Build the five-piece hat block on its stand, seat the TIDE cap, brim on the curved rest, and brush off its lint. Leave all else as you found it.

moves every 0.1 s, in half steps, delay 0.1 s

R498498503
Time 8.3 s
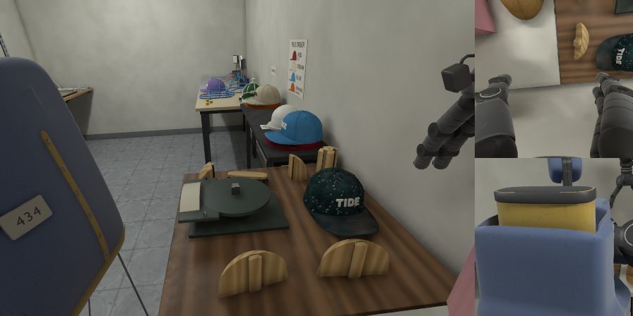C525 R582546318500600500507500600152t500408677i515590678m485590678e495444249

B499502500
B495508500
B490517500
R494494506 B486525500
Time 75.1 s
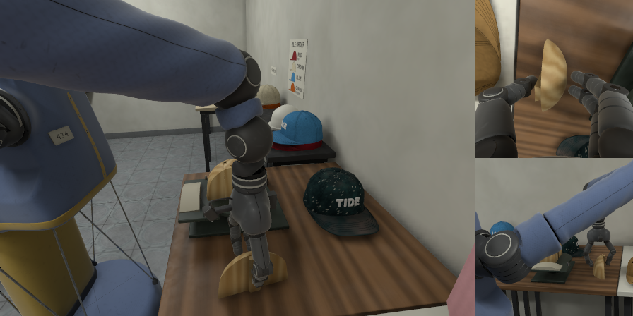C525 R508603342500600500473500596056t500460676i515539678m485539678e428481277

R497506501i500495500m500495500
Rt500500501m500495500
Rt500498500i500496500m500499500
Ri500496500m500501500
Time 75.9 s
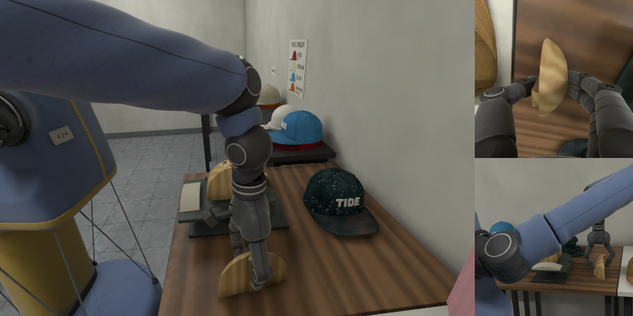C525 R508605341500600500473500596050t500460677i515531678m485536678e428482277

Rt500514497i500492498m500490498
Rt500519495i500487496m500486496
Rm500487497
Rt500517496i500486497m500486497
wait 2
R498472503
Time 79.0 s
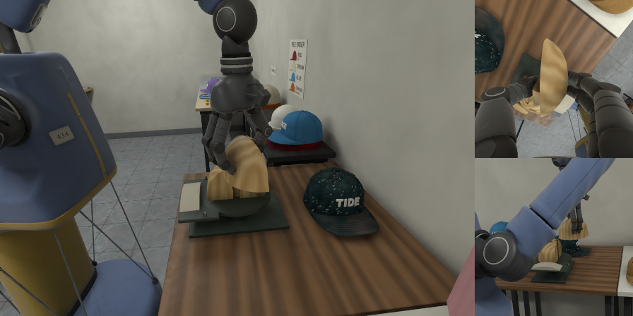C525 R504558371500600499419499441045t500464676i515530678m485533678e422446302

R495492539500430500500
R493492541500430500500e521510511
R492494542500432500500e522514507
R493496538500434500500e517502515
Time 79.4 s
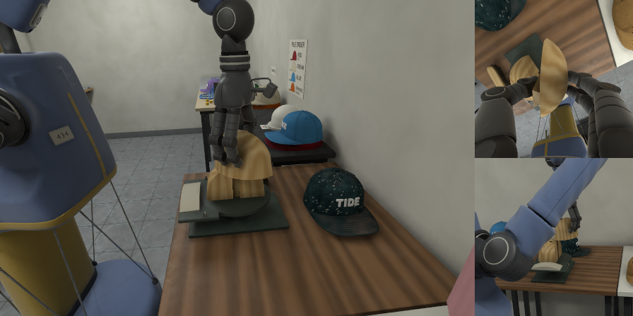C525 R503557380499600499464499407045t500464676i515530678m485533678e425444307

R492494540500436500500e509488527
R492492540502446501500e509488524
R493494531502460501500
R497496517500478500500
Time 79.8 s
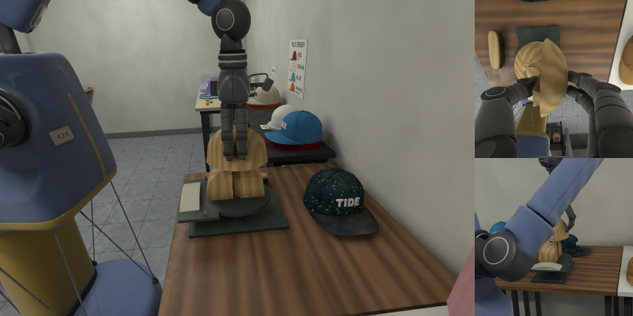C525 R502557388499600499505499400045t500464676i515530678m485533678e427441312

hold
hold
hold
R495498497501502498500
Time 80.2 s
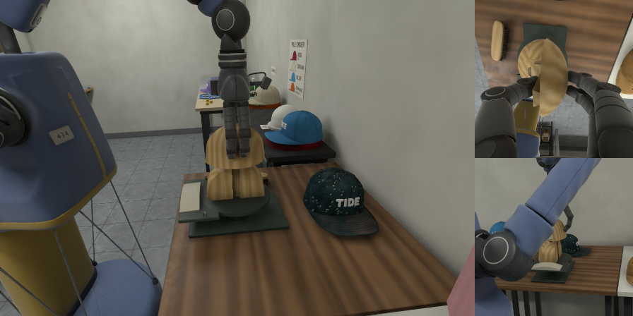C525 R502557389500600499512499401045t500464676i515530678m485533678e427441313

R494500491499502497500
R494502491499502497500
R497504498
R499510502
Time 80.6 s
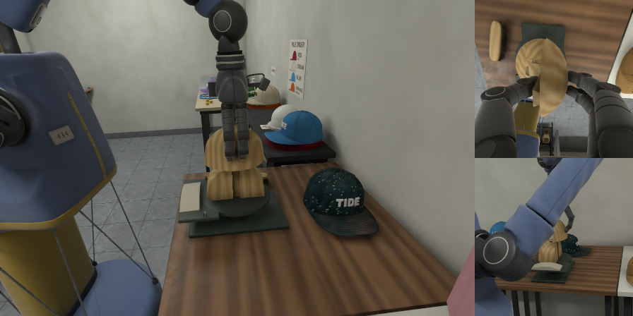C525 R501558387501600499511499401045t500464676i515530678m485533678e426442311

R499514502
R499514502
R498512503
R498512503
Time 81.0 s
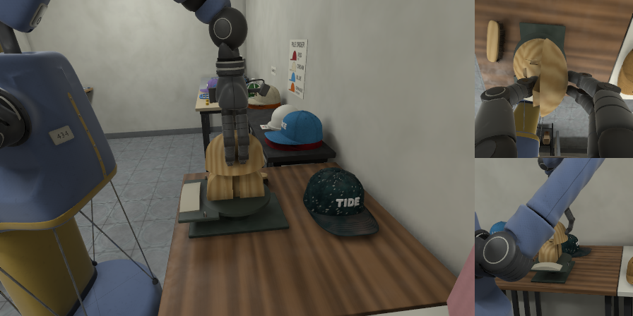C525 R501561387501600499510499401045t500464676i515530678m485533678e427443310

R498512503
R498514503
R496514502e515524488
hold
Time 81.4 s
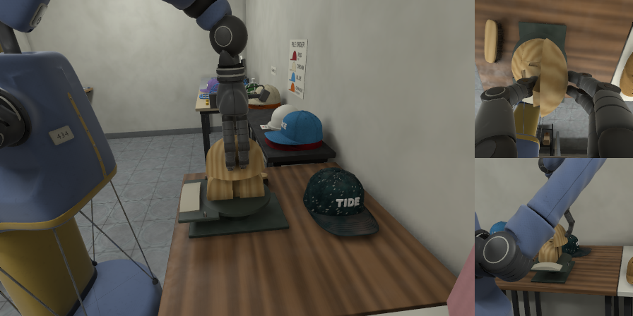C525 R501564388501600499510499401045t500464676i515530678m485533678e429445310

hold
R498496503
hold
R499498502t500513497i500489497m500490498
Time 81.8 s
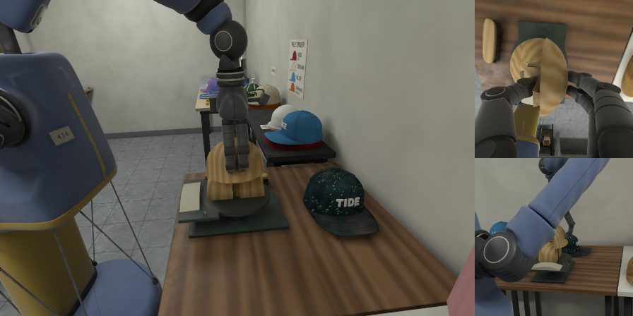C525 R501566388501600499510499401045t500463676i515530678m485533678e430447309

R499496502t500504499i500496499m500497499
R497494501t500499500i500501500m500501500
Rt500498500i500502500m500502500
R498494503t500497500i500503500m500503500
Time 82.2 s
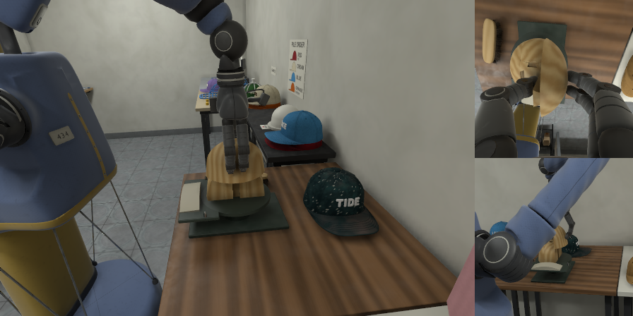C525 R501566387501600499510499401047t500462676i515530678m485534678e430447309

R498496503t500496500i500504500m500504500
Rt500488500i500515500m500512500
Rt500481500i500523500m500519500
R500498504503500499500t500476500i500528500m500525500
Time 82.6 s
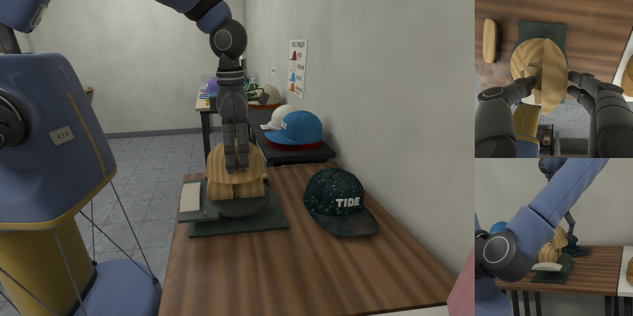C525 R501565387501600499510499401064t500454676i515539678m485542678e430447309

R498500511506500501500t500475500i500529500m500527500
R498502515511500502500t500474500i500526500m500525500
R497502517511500502500t500475500i500522500m500522500
R497502517512500500500t500485500i500515500m500515500
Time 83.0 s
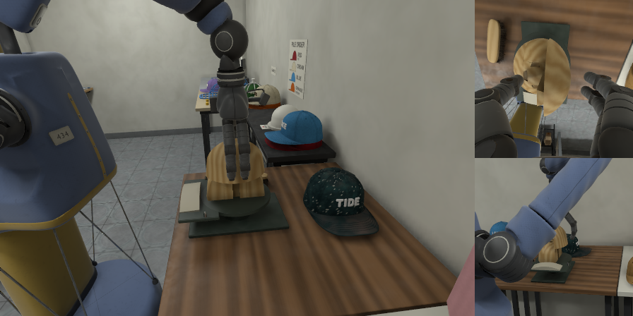C525 R501566390500600504510504401129t500422677i515574679m485573679e430450306

R496502518512500500500t500493500i500511499m500512499
R496500518512500503500t500496499i500506499
R497500517512500503500
R497498520511500502500t500499500
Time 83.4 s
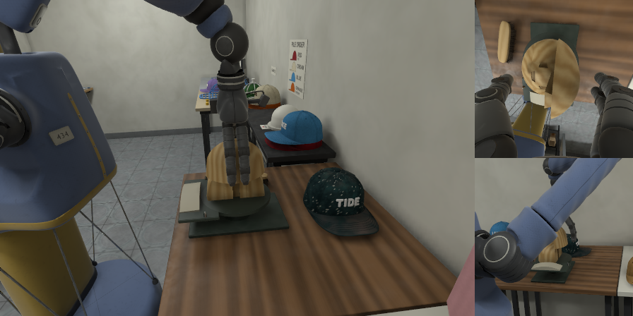C525 R501567393499599512510512401152t500410677i515587678m485588678e431454301

R494498525512500500500
R495496530509500501500
R495498535
R495502530
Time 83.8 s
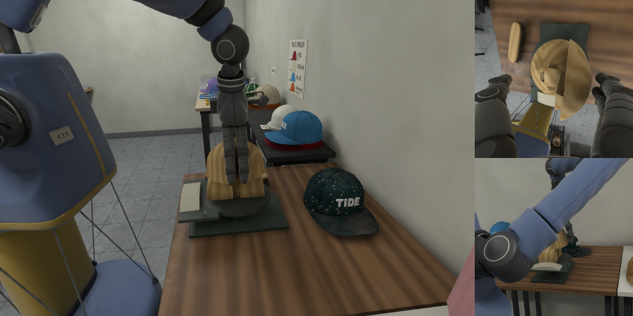C525 R500567397498598519510519402152t500410677i515588678m485589678e431457299

R497512517
R497526505
R497538501m500498501e514520492
R499544502e516522493
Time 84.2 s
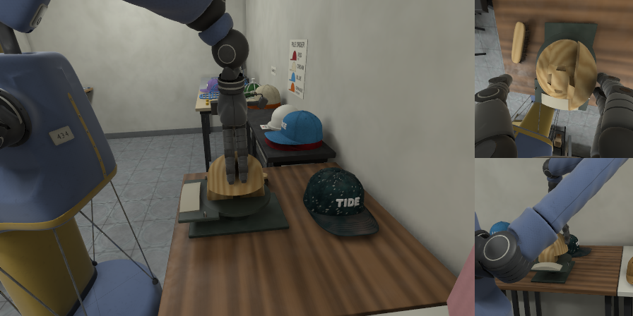C525 R500571401498598519510519402152t500410677i515588678m485589678e435459300

R498546503e518526494
R496546502e518528494
R497542501e516524493
R499534502e513520494
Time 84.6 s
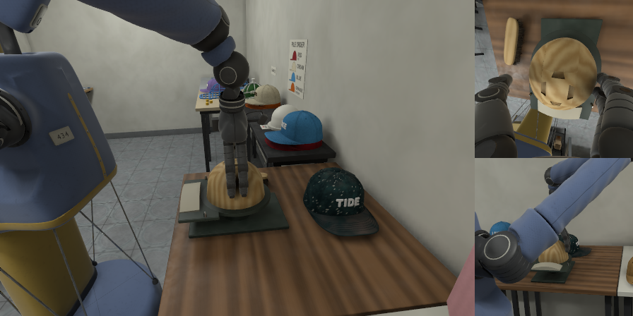C525 R500580401498598519510519402152t500410677i515588678m485590678e438462300

R498526503e511518493
R498516503m500497501e507516493
R500512504e505512492
R498506499503500499500m500495502e499510490
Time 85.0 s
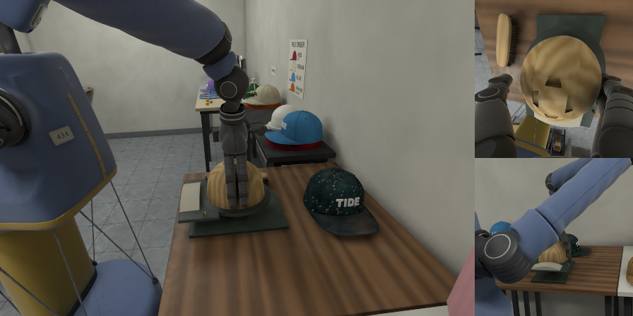C525 R500586401498598519510519402152t500410677i515590677m485591677e440465300

R500498488i500497502
R501496484m500494502
R499496490i500499501
Rm500501500
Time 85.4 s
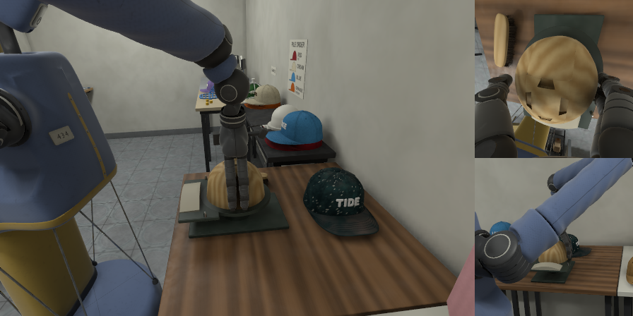C525 R500587398498598520510520403152t500410677i515588679m485586679e439466298

Rm500502499
Rm500502499
Rt500498499i500502499m500503499
Rt500491495i500510495m500510495
Rt500481488i500520489m500521489
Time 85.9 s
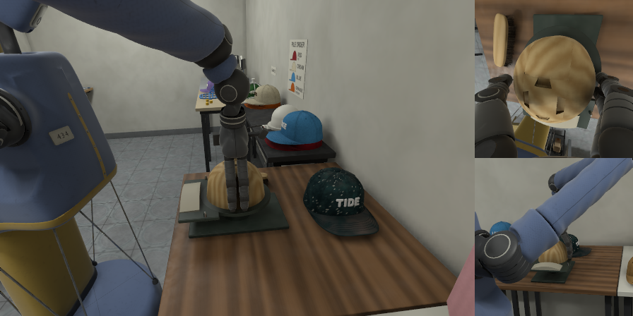C525 R500587398498598520510520403152t500407676i515591677m485591677e439466298

Rt500475483i500526484m500526484
Rt500478484i500522486m500522486
Rt500487490
Rt500496496
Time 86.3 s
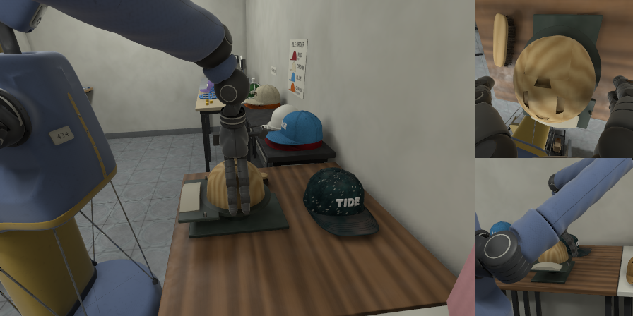C525 R500587398498598520510520403152t500381658i515617662m485617662e439466298

Ri500502498
Rt500501500
R510492504t500512510i500491505m500491505
R526480507496500500500t500513511i500487508m500487508
R554476512i500488508
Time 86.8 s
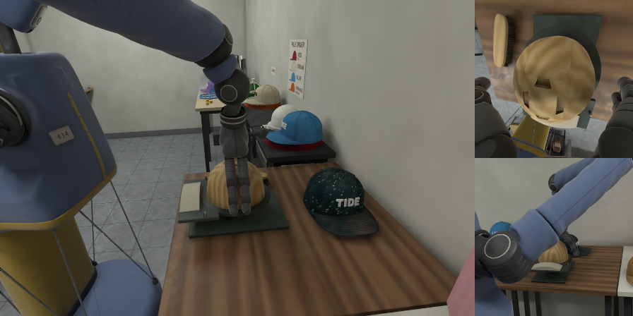C525 R502586398498598520510520403152t500386662i515614663m485614663e440465300

R585480518494500499500i500498501m500497501
R608490520491500499500t500501501i500498501m500499501e554490583
R621494521489500498500t500504502i500497502m500497502e561492599
R624496523489500498500t500501500i500497502m500498502e562498605
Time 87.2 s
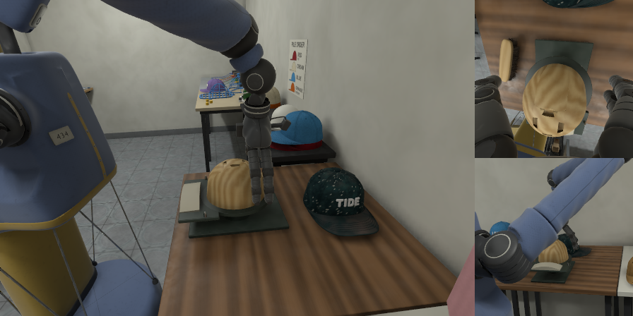C525 R521583401498599515510515402152t500394668i515607667m485607667e450463316

R624496523488500497500t500499500m500498502e563508607
R624496521488500497500t500498499e569530602
R626496522489500495500e568538606
R621498521489502495500e562534616
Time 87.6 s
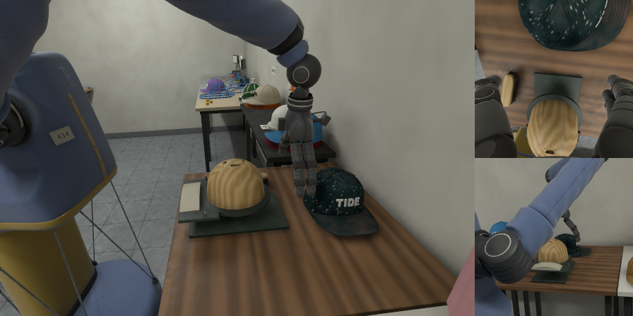C525 R547582405498600507510507401152t500394668i515605669m485605669e463467338

R616496523489502495500
R597496518490500496500
R573496515
R546496510496500495500
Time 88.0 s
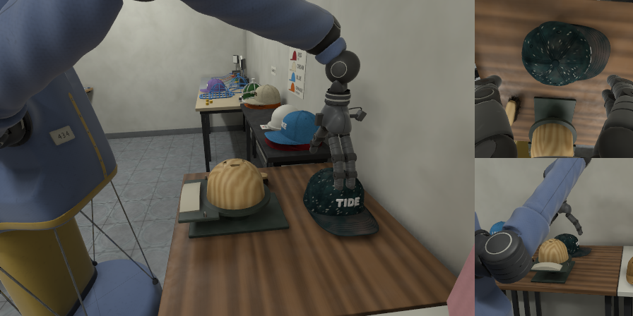C525 R568582408498600501510502400152t500394668i515605669m485605669e471471357

hold
R502498501
hold
R499498502500500500500
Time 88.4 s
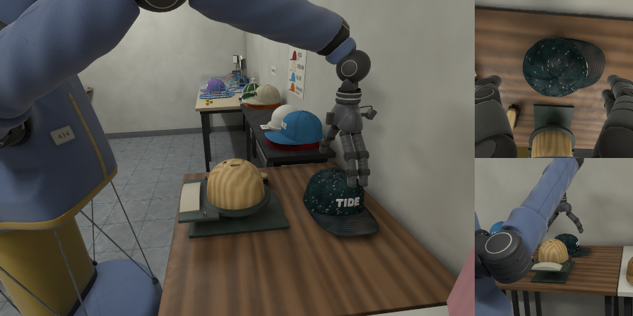C525 R575582409500600500510500400152t500394668i515605669m485605669e473473363

hold
hold
R498510499500504500500
R499526497500508500500
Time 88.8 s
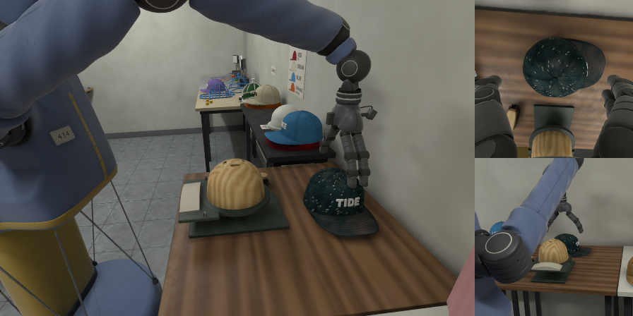C525 R575582409500600500510500400152t500394668i515605669m485605669e473473363

R501548498500508500500e524552489
R500558500e527560484
R497558501e524552489
R496546502t500504503i500496503m500494504
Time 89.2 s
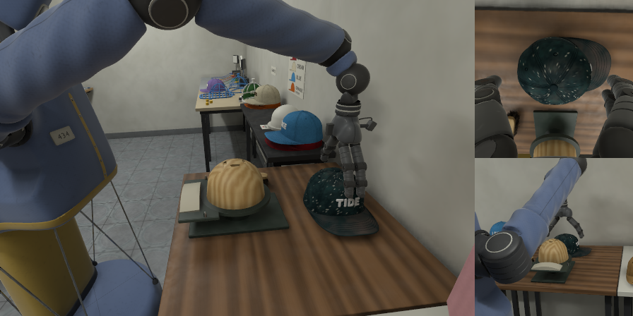C525 R575593408500600500505500400152t500394668i515605669m485605669e477482360

R496534502t500512508i500489508m500487508
R498526503t500512508i500489508m500487508
R499518502t500513506i500487507m500487506
R499510502t500510503i500491503m500493502
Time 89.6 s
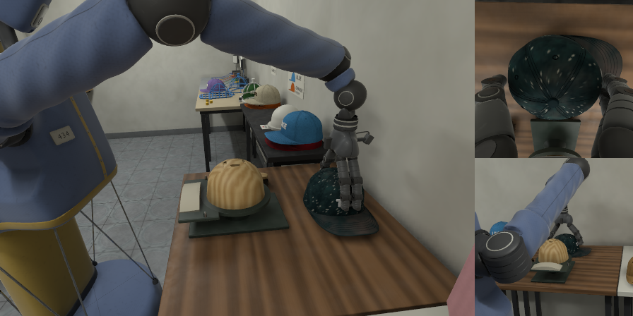C525 R575601408500600500505500400152t500404675i515596676m485593677e479486359

Rt500501500i500498500m500499500
R497502501t500503501i500499500m500499500
Rt500503502m500498501
Rt500508504i500495502m500493503
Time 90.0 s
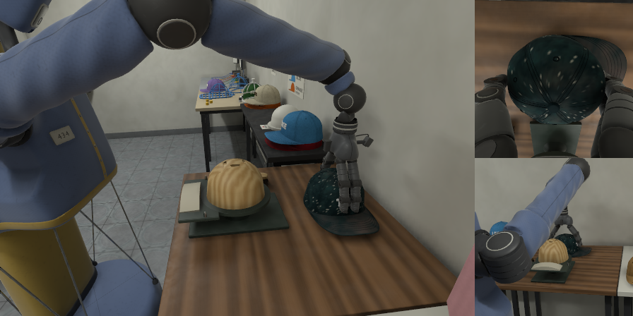C525 R575602408500600500505500400152t500405674i515592677m485592677e479486358

Rt500511505i500493503m500492503
hold
Rt500509504i500495502
hold
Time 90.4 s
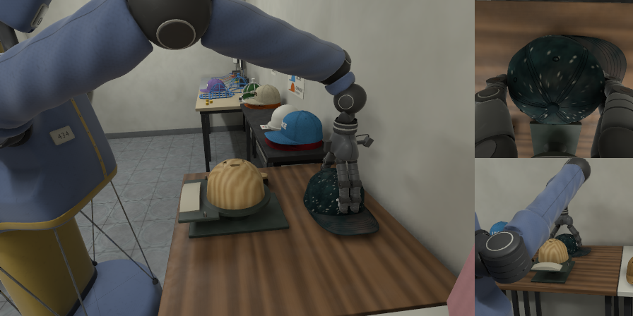C525 R575602408500600501505501400152t500406676i515590678m485589678e479486358

hold
R497494501e504502512
R497482501e506492513
R496468502e507478511
R498454503e505466510
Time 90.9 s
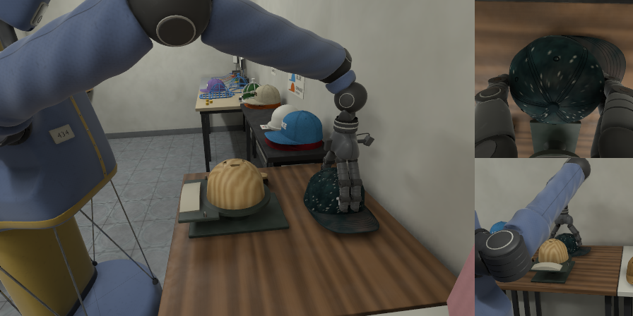C525 R575600408500600501505501400152t500408677i515590678m485589678e479485358

R496444502e503460511
R497444501e503464511
R497454501e504470509
R499462502e506476509
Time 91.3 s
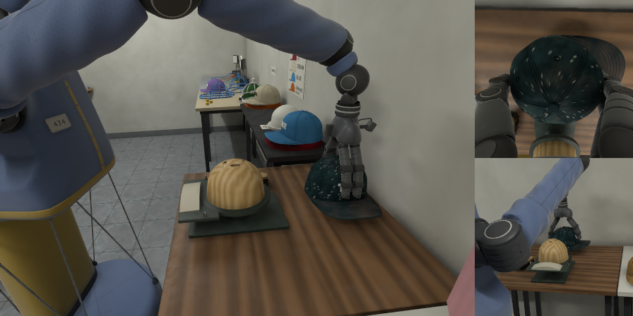C525 R575588408500600500505500400152t500409677i515589678m485588678e478474359

R499464502e506476509
R499464502e507476507
R496460502e506472506
R496458502e505470508
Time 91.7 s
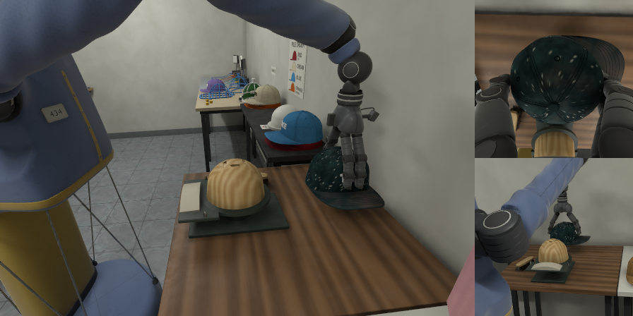C525 R575581408500600500505500400152t500410677i515589678m485588678e478466358

R498458503e505472508
R499462502e506474509
R499464502e506472509
R497458501e505468508
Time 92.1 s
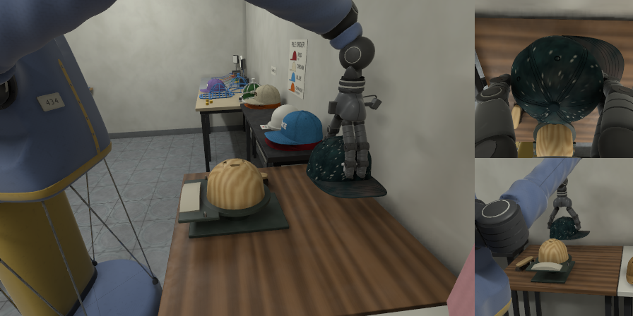C525 R575573408500600500505500400152t500410678i515588678m485588678e478458359

R496456502e505470508
R496458502e505472508
R496464502e506476509
R499464502i500497501m500495502e506476509
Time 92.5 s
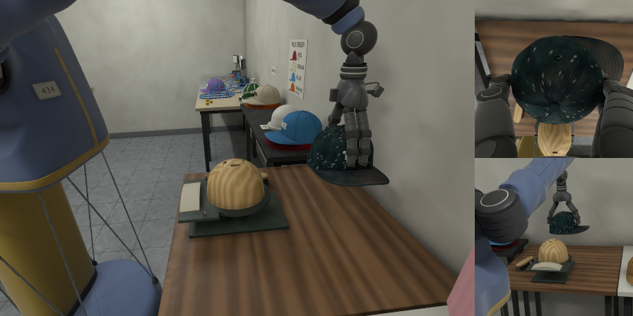C525 R575565408500600500505500400152t500410678i515588678m485587678e478450359

R499462502e506476509
R497466501t500503501e507476507
R496478502e508484505
hold
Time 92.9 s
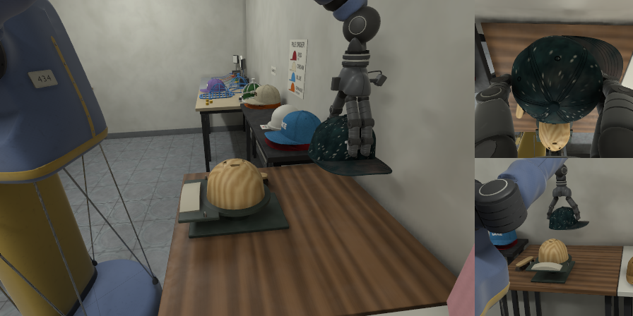C525 R575559408500600500505500400152t500410678i515587679m485586679e479444358

hold
hold
hold
hold
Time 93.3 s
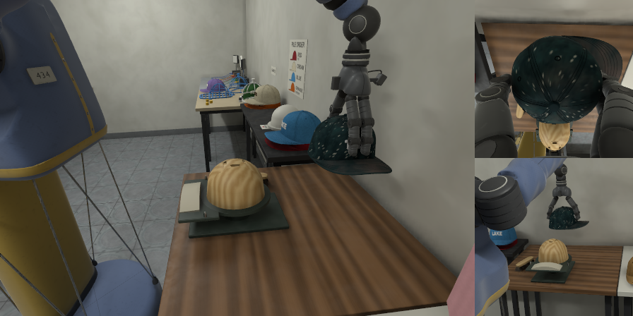C525 R575560408500600500505500400152t500411678i515587679m485586679e479444358

R488476500498502499500
R475460499498510499500
R442456495500528500500
R409470491500546500500
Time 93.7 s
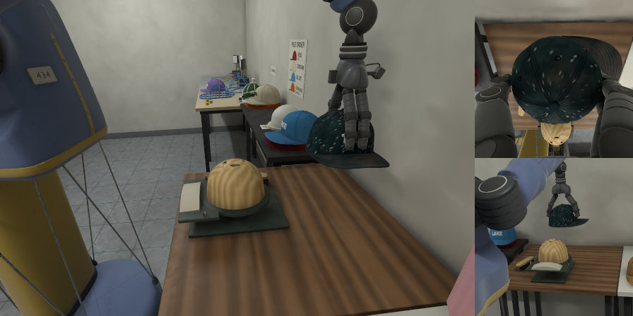C525 R569554408500600500496500400152t500411678i515587679m485586679e476439353

R392484484500556500500
R386494486502560501500
R390500488501562503500
R393502490501564503500e474506425
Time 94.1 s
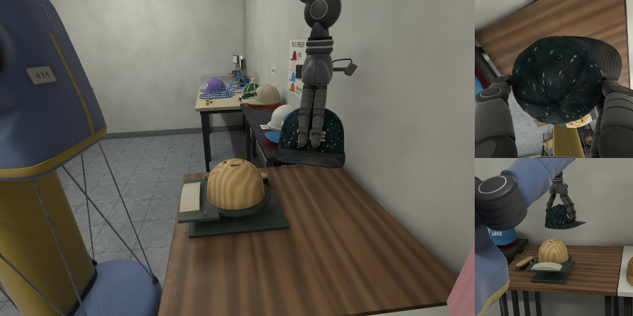C525 R550552405501600500460500408152t500411678i515586679m485585679e470438336

R394502488499566502500e468486442
R394500488499566502500e467484444
R390500488501566503500e470500439
R390502488502564501500e472514435
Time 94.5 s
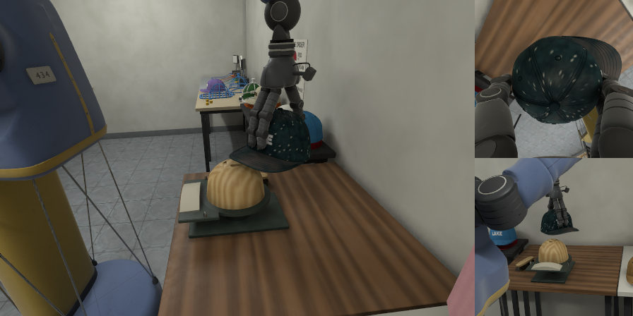C525 R525553402501600499419501442152t500411678i515586679m485585679e461436318

R391504486501560503500e470510442
R397500488501552503500e464482459
R415500492501540503500e469476474
R438498497501528503500e480490478
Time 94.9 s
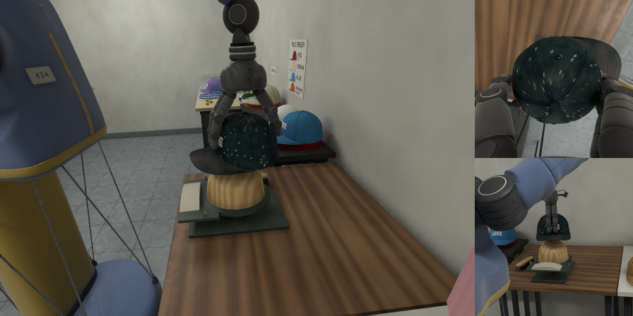C525 R504554399502600500403502476152t500411678i515586679m485585679e454433309

R468500499
R488498500499504502500
R499498502499500502500
Ri500497501
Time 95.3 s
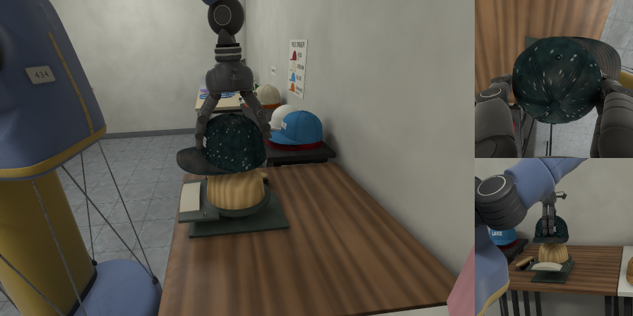C525 R500554398501600500402501482152t500412678i515586679m485585679e453433307

R498500503m500498500
R496516502499502502500
R498536503499504502500
R499554502500504500500
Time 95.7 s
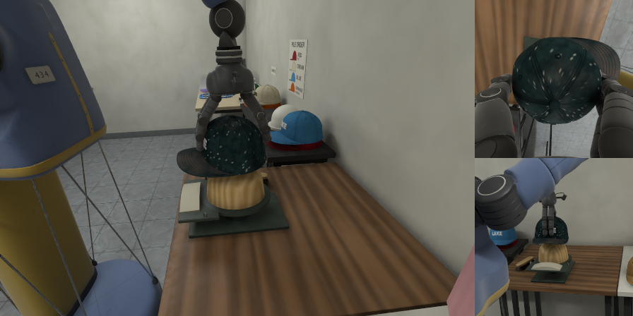C525 R500557398500600499401500483151t500411678i515585679m485585679e454434307

R499566502
R496572502e522544499
R496570502e522542502
R498558503e519538500
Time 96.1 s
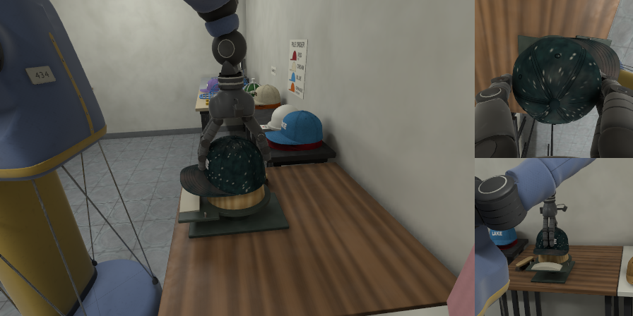C525 R500571398500600499401500484151t500412678i515585679m485585679e459442308

R498546503e515536498
R497530501e509526496
R497518501i500497500e505516496
R499512502i500497501e504512498
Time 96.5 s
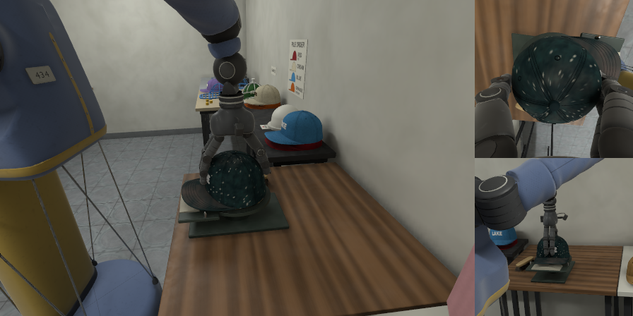C525 R500581398500600499401500484151t500411678i515585679m485585679e462448309

R498512503e504514498
R498506503e502510497
Rt500504501m500498501e500508496
hold
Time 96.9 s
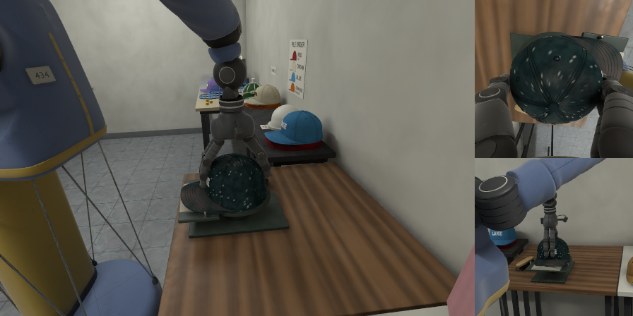C525 R500583398500600500401500485152t500409677i515586679m485586679e463450309

hold
R499498502500500500500t500504502i500497501m500498501
R499496502t500501500i500499500m500499500
Rt500499500i500501500m500501500
Rt500498499i500502500m500502500
Rt500497499i500503500m500503500
Rt500496498i500504499m500504499
Rt500489493i500512493m500512493
Rt500488492i500515491m500515491
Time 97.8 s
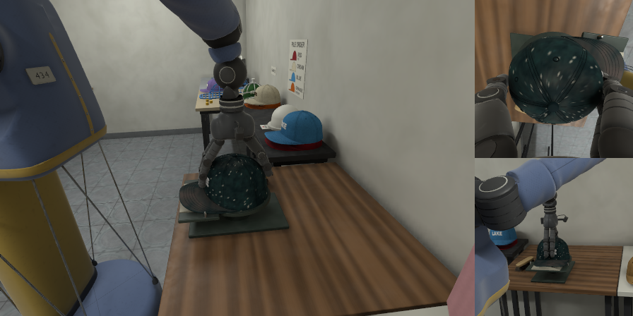C525 R500583398500600500401500485152t500404675i515591678m485591678e463450309

Rm500513492
Ri500507495
hold
Rm500501499
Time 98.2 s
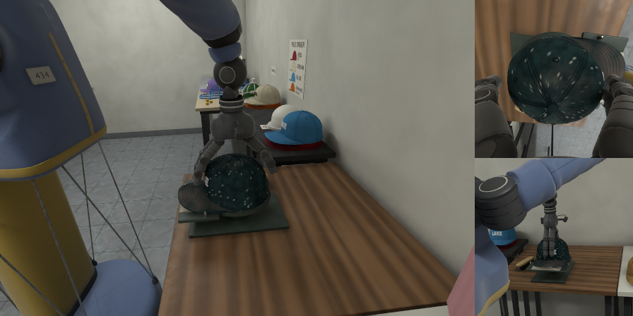C525 R500583398500600500401500484152t500393667i515605669m485605669e463450309

R498496503
R498478503
R499454506t500504503i500497502m500496503
R503430518502498501500t500512508i500489508m500488508e488460509
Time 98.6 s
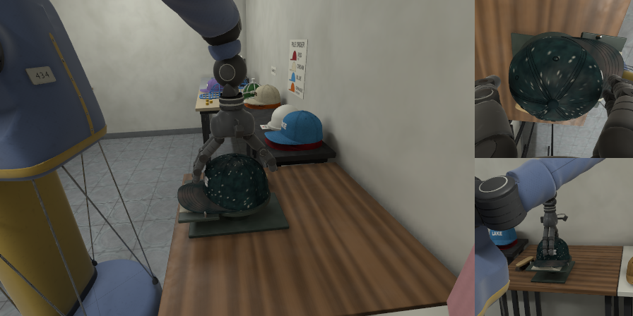C525 R500580399500600500401500485152t500393667i515605669m485605669e462449309

R507418535500492504500t500512508m500487508
R513432551503472514500t500512507i500488508m500487507
R516456562507452523500t500511503i500486504m500487503
R519478564512442526500t500509502i500485502m500489502
